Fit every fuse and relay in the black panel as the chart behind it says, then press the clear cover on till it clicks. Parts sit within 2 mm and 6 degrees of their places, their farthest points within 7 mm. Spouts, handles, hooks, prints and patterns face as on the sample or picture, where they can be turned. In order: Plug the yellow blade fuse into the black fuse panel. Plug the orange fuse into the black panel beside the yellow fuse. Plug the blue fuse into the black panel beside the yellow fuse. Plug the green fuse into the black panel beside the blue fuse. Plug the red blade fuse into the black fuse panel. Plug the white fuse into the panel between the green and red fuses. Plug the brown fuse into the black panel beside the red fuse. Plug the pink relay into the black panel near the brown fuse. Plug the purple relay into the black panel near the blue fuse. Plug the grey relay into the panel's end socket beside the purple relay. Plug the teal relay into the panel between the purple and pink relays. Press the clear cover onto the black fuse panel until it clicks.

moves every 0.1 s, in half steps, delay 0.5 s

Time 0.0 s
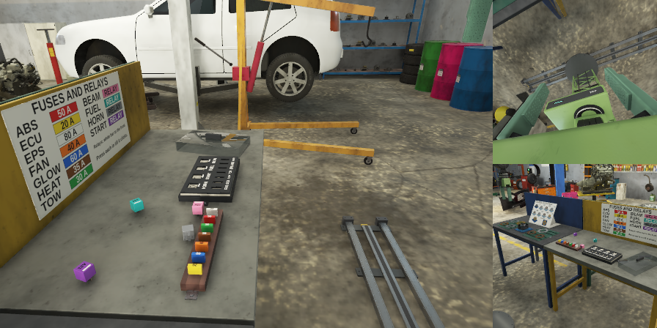C525 R576508354500600500519500598104e648355339

hold
B500501495
B500504483
B500508467
B500512452
B499514440
B498515434
B498516432
B497516434
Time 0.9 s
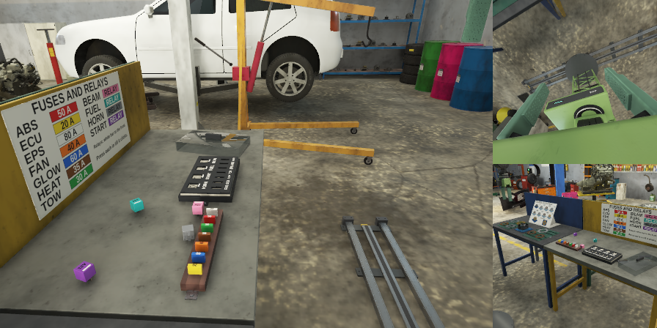C525 R577508357500600500524500597104e648355339

B497514440
B497511452
B497507466
B499503483
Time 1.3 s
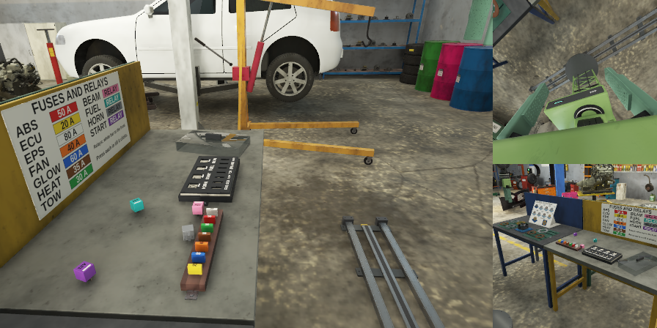C525 R583508368500600500542500591104e649355337

hold
hold
hold
hold
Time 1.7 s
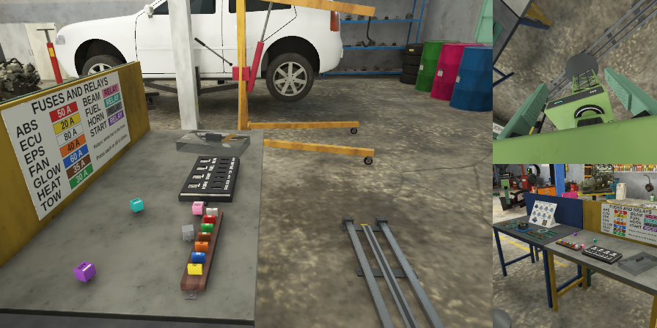C525 R589508376500600500554500584104e650355335

hold
hold
R484512499500498500460
R462526499500496500460
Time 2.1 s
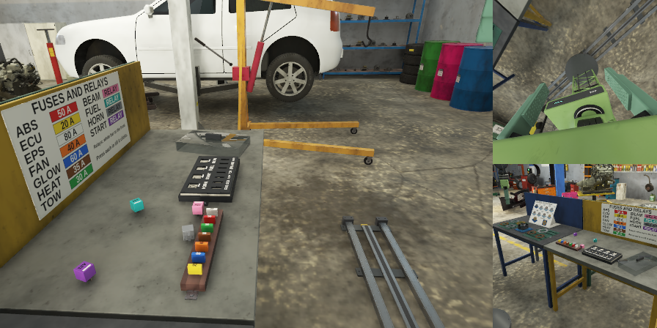C525 R590508377500600500556500583104e650355335

R433544502500492500460
R413556500500488500460
R399566498500486500460
R394570499500488502460
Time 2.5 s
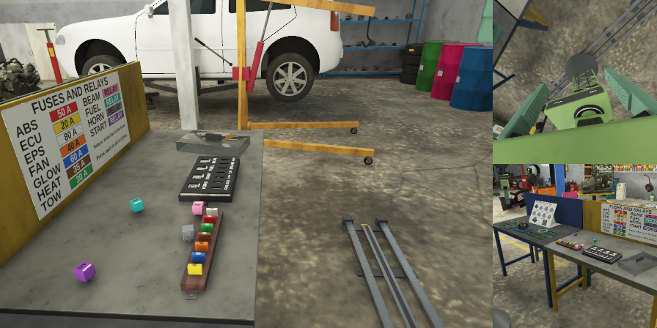C525 R589508377500600500555500583104e649355336

R394570499500488502464
R394568499500486502500
R392570499500486502500
R394570499500486502500
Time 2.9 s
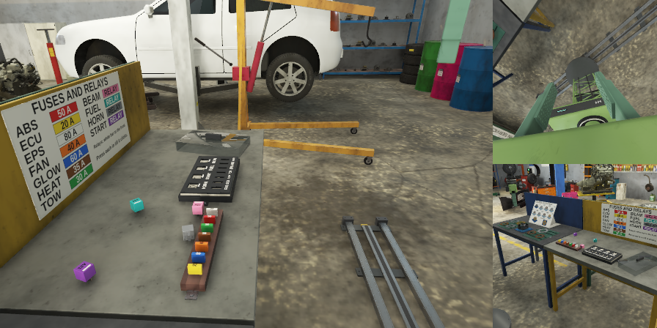C525 R571520376501600500548499588054e625359347

R392570499500486502500
R392568499500486502500
R394568501500488502500
R394570501500488502500
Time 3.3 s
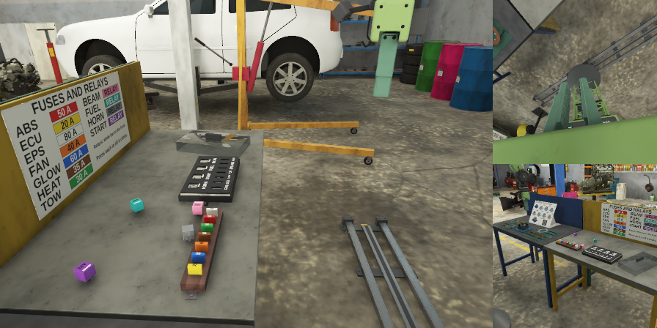C525 R548535376501600500539500592018e596369356

R392570499502486502500
R392568499502486502500
R394568499500486500500
R394570501500486500500
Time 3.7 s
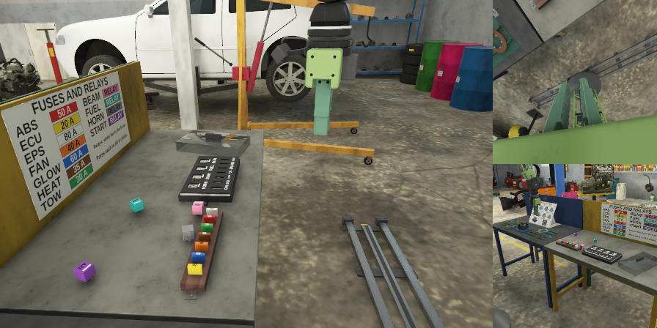C525 R525551376501600500530500595018e570382360

R392570501500486502500
R396566499500488502500
R406558501500490502500
R421550500500490502500
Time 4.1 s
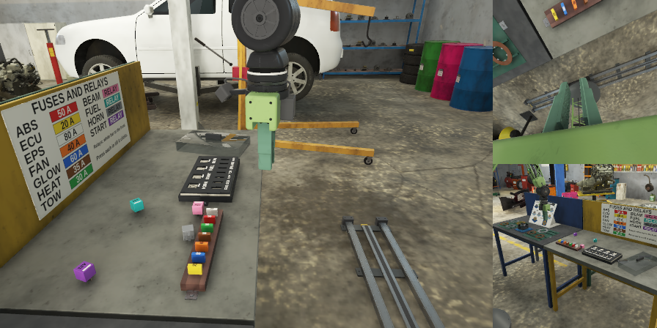C525 R505564375501600500521500598018e554394361

R443534500502492502500
R463522501502496502500
R481512503500498502500
R491506502
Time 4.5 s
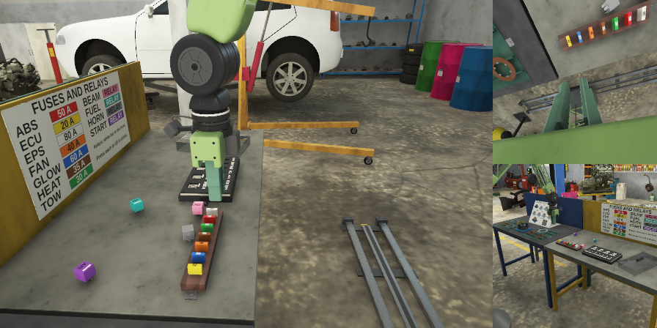C525 R480581375501600500511500599018e532415362

R496500501
hold
hold
hold
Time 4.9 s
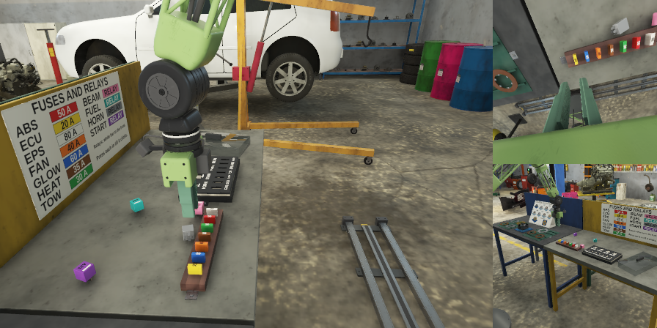C525 R471586375501600500507500600018e526422361

R500518500
R500542502
R500570502
R502588502
R502590502
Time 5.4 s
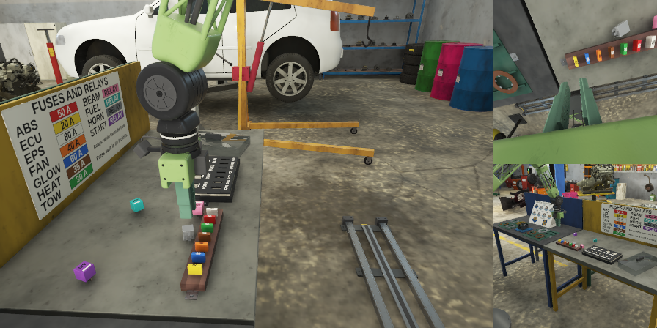C525 R470587375500600500507500600018e526422362

R499580504
R500556502
R500536500
R500518500
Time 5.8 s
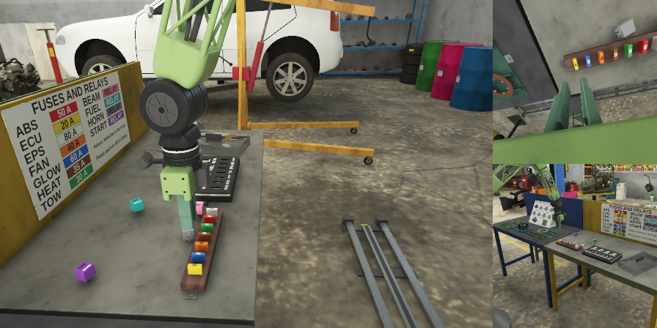C525 R471598375500600500507500600018e519432364

R500510500
hold
hold
hold
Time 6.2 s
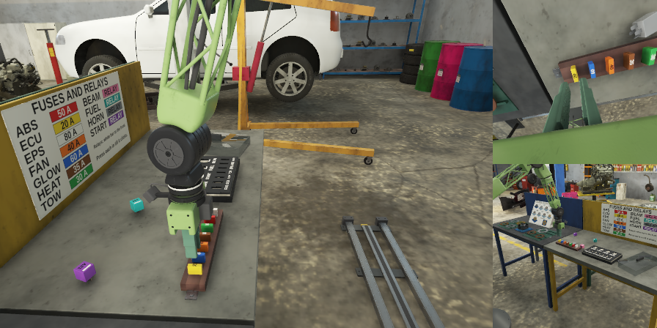C525 R471613376500600500507500600018e513443365

R500518500
R500536500
R500540500
R502530500
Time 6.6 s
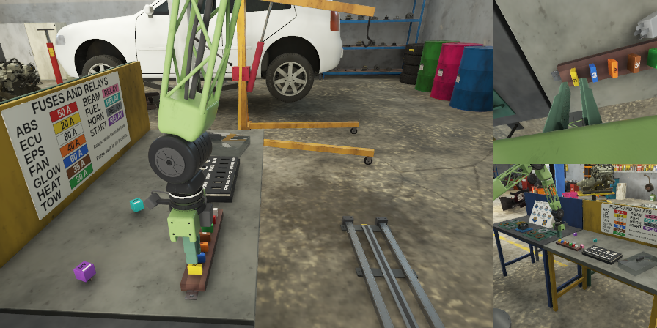C525 R470615376500600500507500600018e512444366

R500518500
hold
R500500500
R502498500500500500482
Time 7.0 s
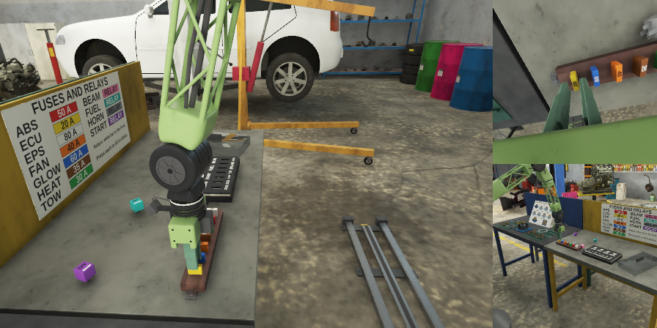C525 R470621376500600500507500600018e510449366

hold
R500500500
hold
hold
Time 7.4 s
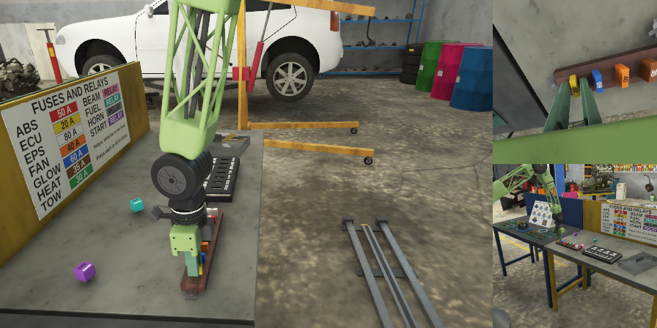C525 R470623376500600500507500600018e508451366

hold
hold
hold
R500480500
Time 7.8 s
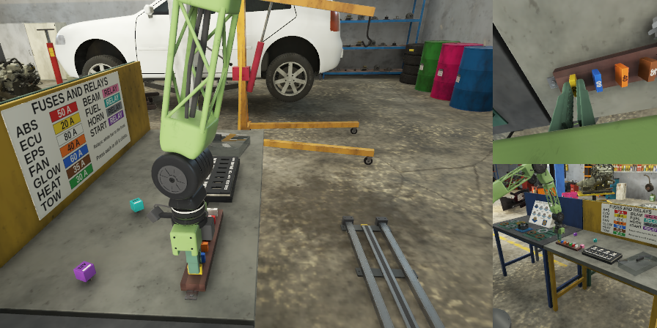C525 R471623376500600500507500600008e509451367

R499458504
R502442525
R503442551
R503460584
R504480609
R504496621
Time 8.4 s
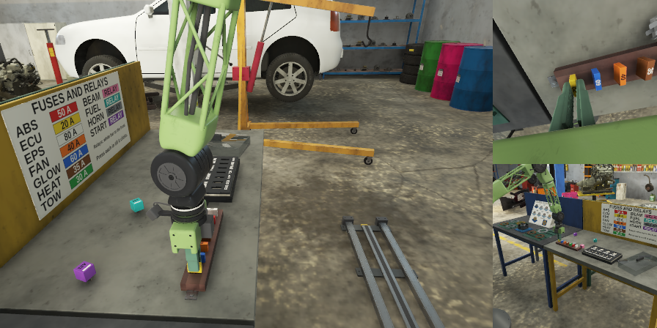C525 R471618376500600500507500600008e510447366

R506500623
R506500625
R506502625
R504500625
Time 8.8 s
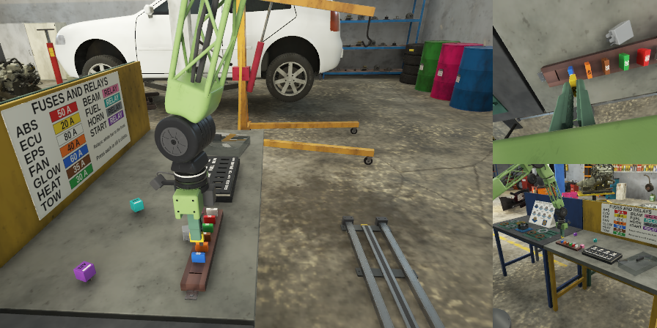C525 R471610393500600500507500600008e517441378

R504500623
R506500623
R506500623
R504500623
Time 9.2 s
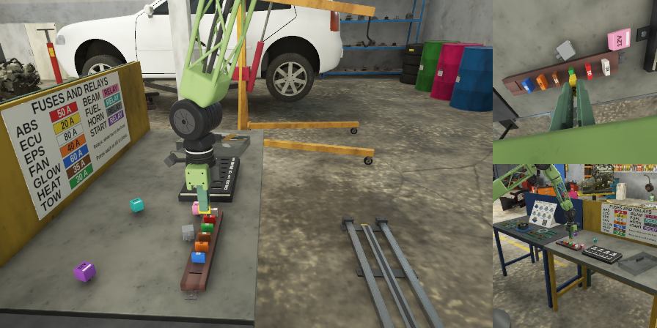C525 R472610420500600499507501600008e522445396

R505504617
R504514600
R504522580
R502528545
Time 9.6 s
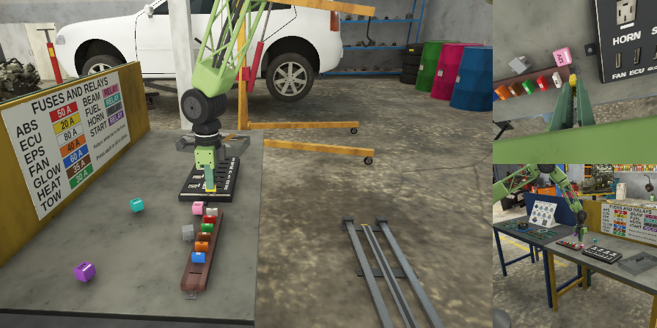C525 R473610444501600499506501600008e527449409

R501530516
R498520500
R498512498
R500504500
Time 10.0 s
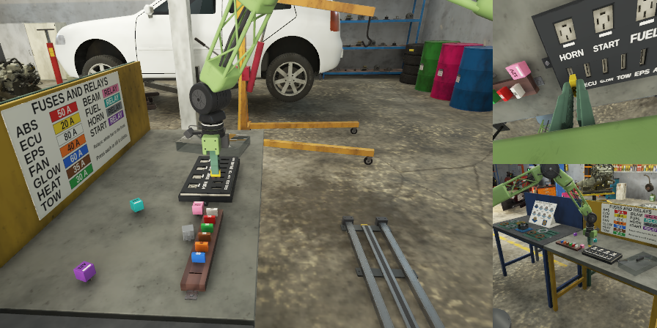C525 R474612469500600499507501600008e533459425

hold
hold
hold
R502494502
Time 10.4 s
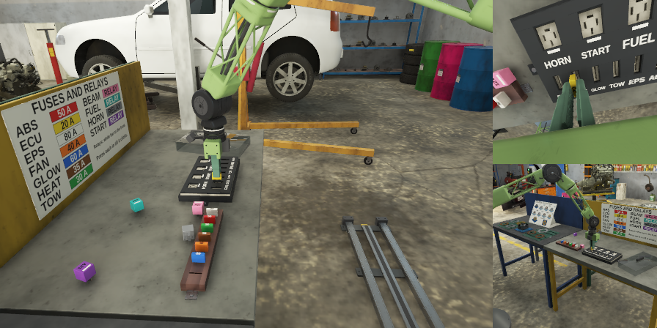C525 R474617471500600500507500600008e532463427

R504488503
R504492503
R502502502
hold
hold
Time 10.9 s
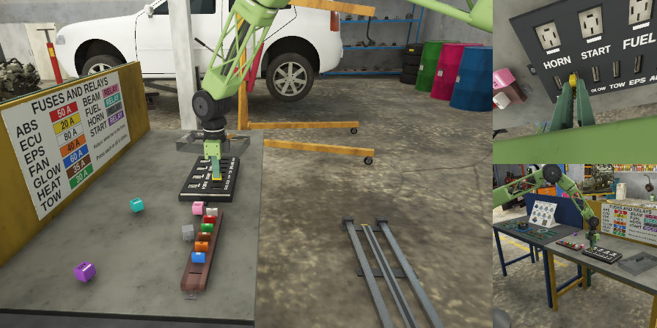C525 R475617471500600500507500600008e532463427

hold
R500506500
R500514500
R500518500
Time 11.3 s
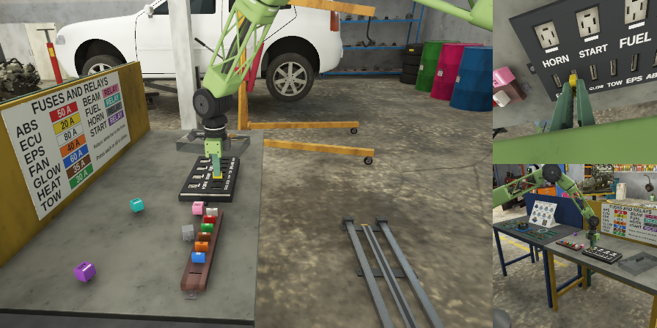C525 R475616472500600500507500600008e532462427

R500518500
R500518500
R500520500
R500524500
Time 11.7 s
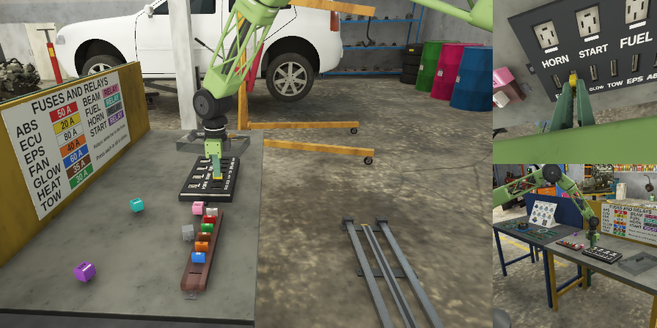C525 R475617472500600500507500600008e532464428

R500526500
R500530500
R500532500500500500500
R500530498
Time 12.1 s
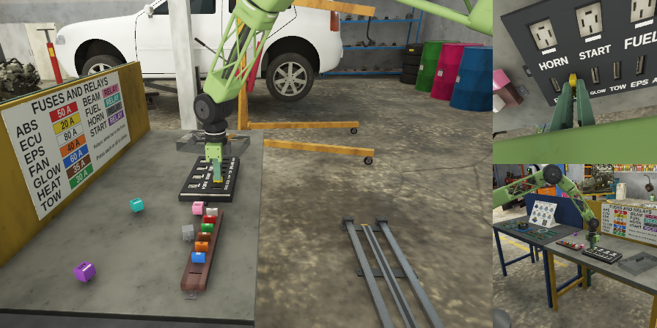C525 R475620472500600500507500600008e531466428

R500534498
hold
hold
R500516498
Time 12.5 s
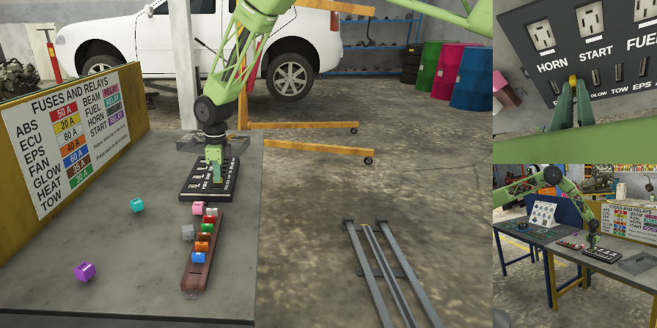C525 R475621472500600500507500600008e531467429

R500500498
R500498498
hold
hold
R500500500
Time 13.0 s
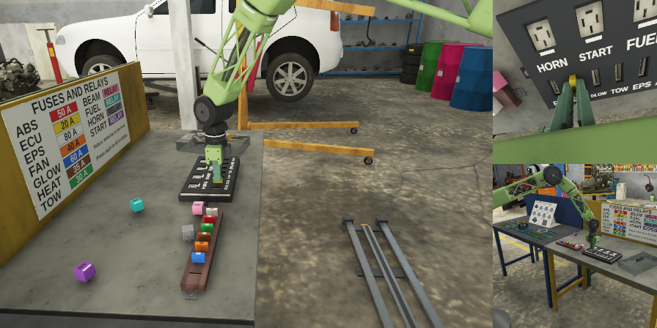C525 R475621472500600500507500600008e531467429

hold
hold
hold
R500500500500500500510
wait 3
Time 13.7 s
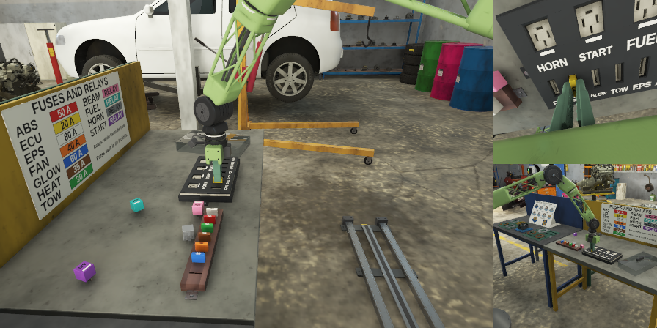C525 R475621472500600500507500600008e531467429

R500492500
R500474498
R499460484
R498462447
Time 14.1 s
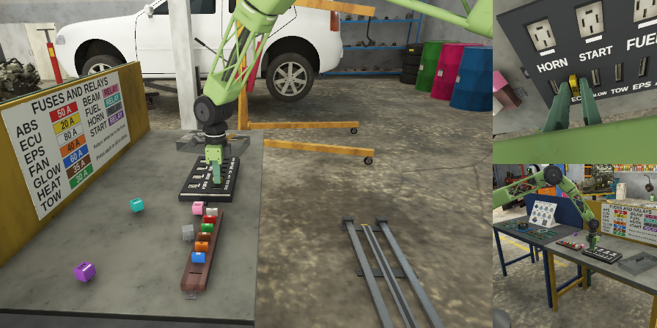C525 R475621472500600500507500600018e531467429

R496474412
R494488389
R493496381
R494500377
R494500377
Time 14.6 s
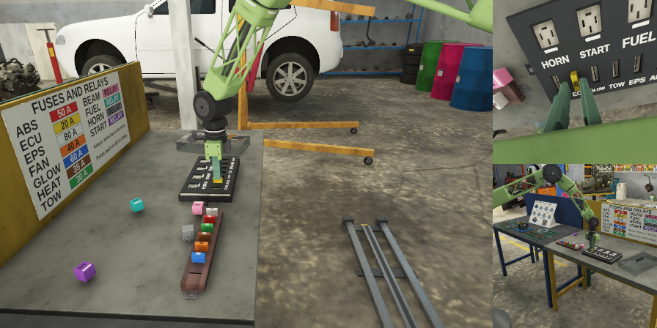C525 R475615470500600500507500600018e532460425

R496500377
R494500379
R494500377
R493504381
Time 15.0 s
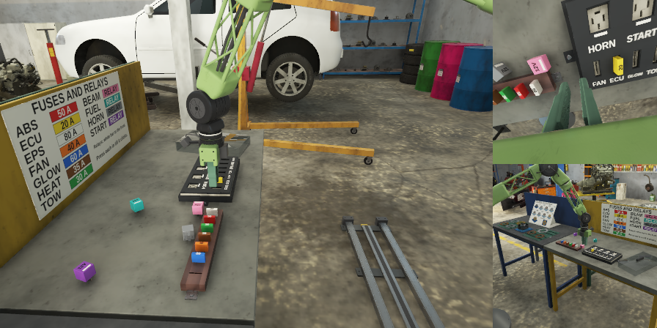C525 R474613445500600500507500600018e526451410

R496508389
R497516408
R497530438
R498540469
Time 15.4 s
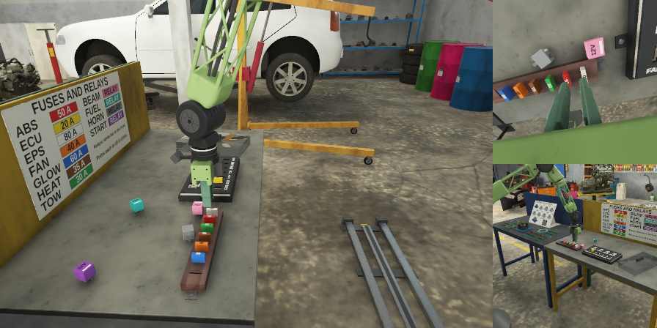C525 R473613422500600501507499600018e522447397

R500540488
R500530498
R500516500
R500508500
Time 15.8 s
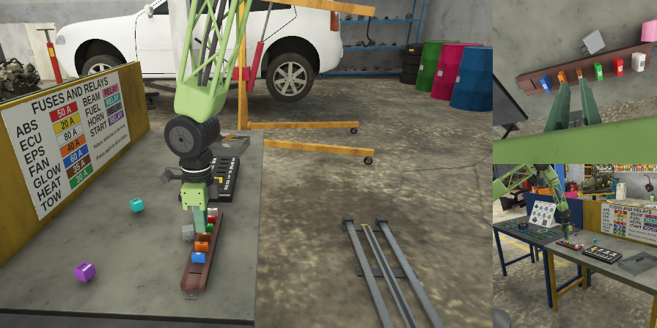C525 R472615396500600501507499600018e515447380

hold
hold
hold
R500500500500500500482
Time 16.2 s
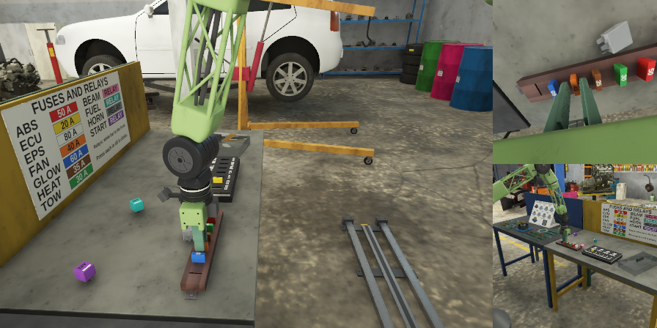C525 R471623394500600500506500600018e512452380

hold
hold
hold
hold
hold
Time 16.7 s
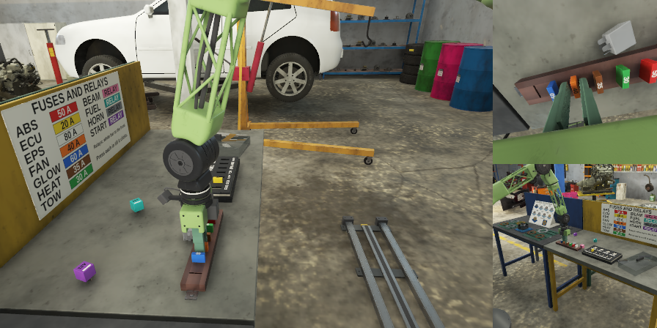C525 R471623394500600500506500600018e512452380

R500492500
R500474500
R500454510
R502440533
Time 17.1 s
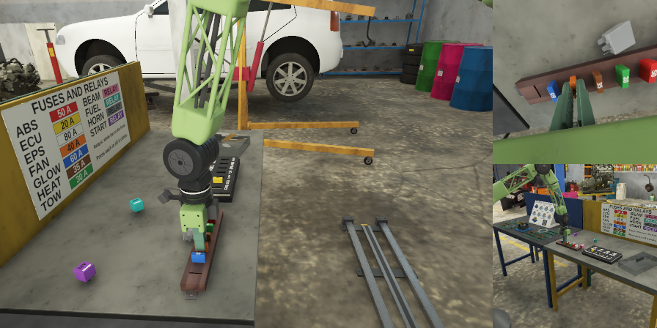C525 R471623394500600500506500600008e512452380

R503444564
R503466594
R503486614
R504498623
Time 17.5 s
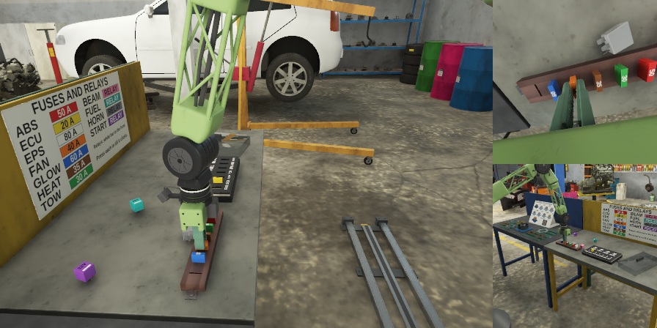C525 R471620394500600500506500600008e514448380

R504500625
R503500627
R505502627
R506502623
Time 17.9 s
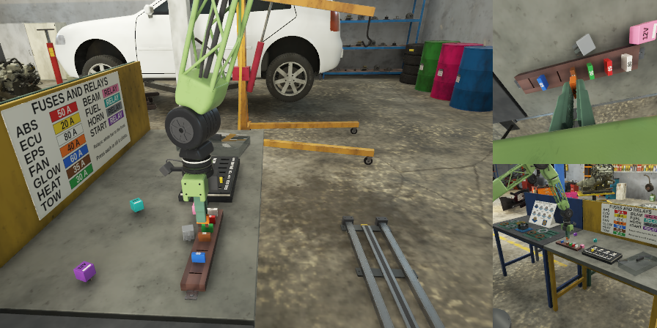C525 R472610406500600500506500600008e519443387

R503506614
R502514598
R503524572
R501530537
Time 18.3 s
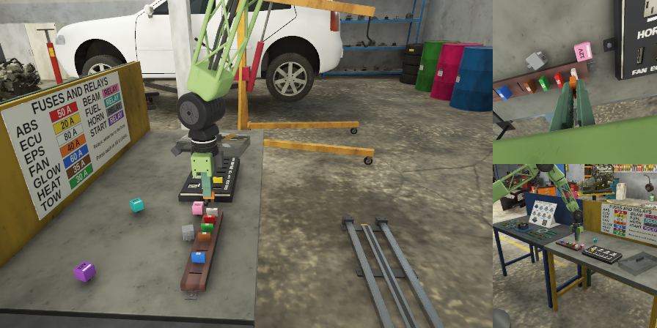C525 R473610437500600500506500600008e527449409

R502528511
R498518500
R498508500
hold
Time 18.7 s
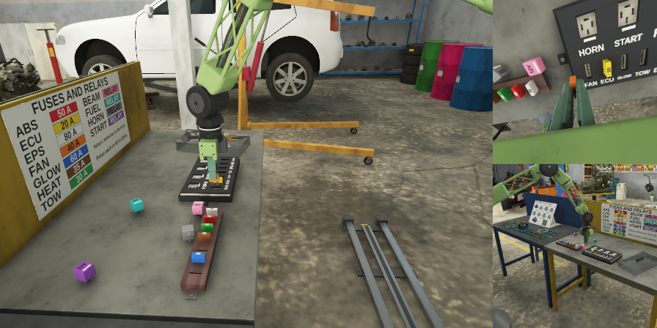C525 R474611458500600500506500600008e530455419

hold
hold
R502504498
R502508498
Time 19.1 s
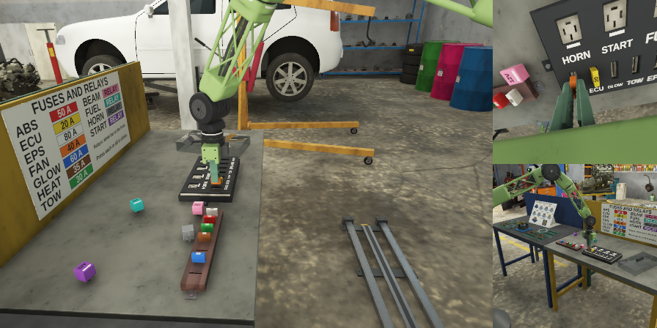C525 R474617463500600500506500600008e530461423

R500512500
R500516500
R500520500
R500520498
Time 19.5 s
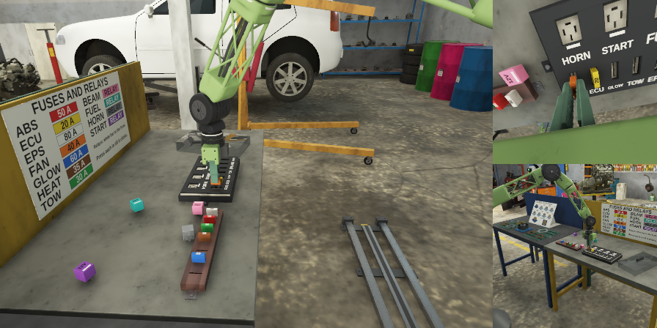C525 R474617463500600500507500600008e530461423

R500524498
R500526498
R502530498
R502530498
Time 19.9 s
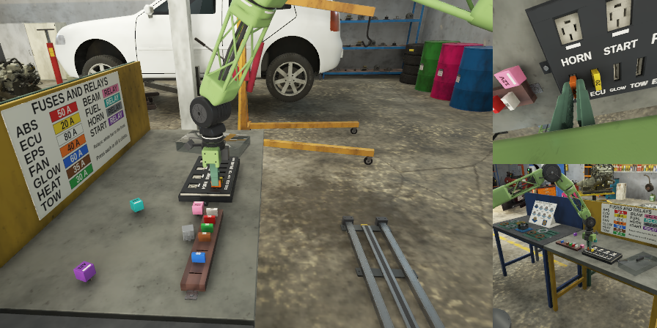C525 R474620463500600500507500600008e529463423

R502530498
R502532498
R502522498
R502510498
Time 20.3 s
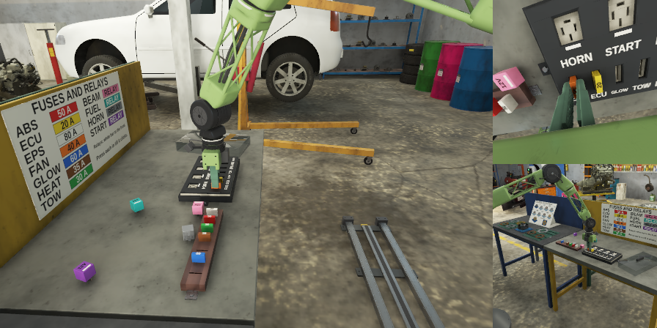C525 R474622463500600500507500600008e529465424

R502504498
R502500498
R502498498
hold
hold
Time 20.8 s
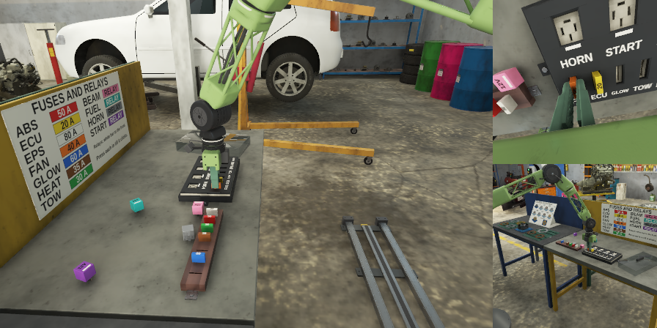C525 R474622463500600500506500600008e529465424

R500500500500500500500
hold
hold
hold
R500500500500500500510
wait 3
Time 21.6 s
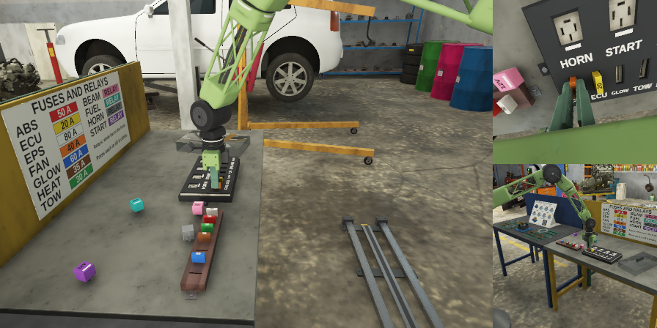C525 R474622463500600500507500600008e529464424

R500492500
R500474498
R501460484
R499460449
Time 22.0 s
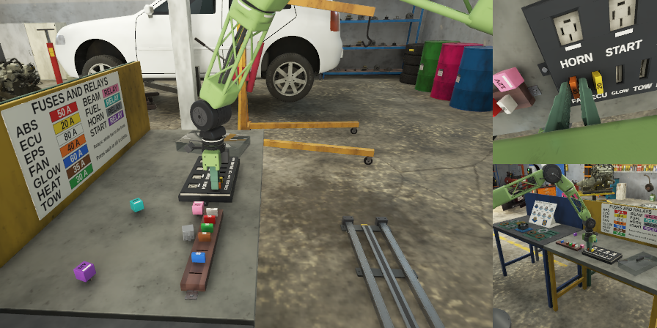C525 R474622463500600500507500600018e529464424

R497472414
R496486391
R495496381
R494500377
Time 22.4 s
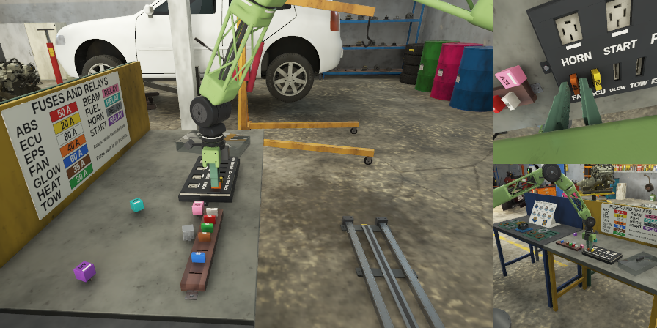C525 R474617462500600500507500600018e530460422

R494500375
R494500377
R496500377
R496500377
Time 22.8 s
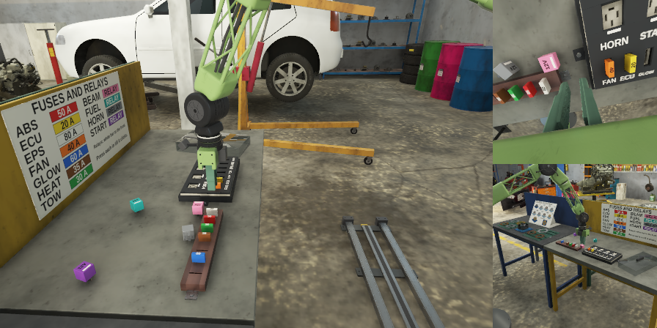C525 R473613440500600501507499600018e526451409

R495502381
R494506389
R495516408
R497532436
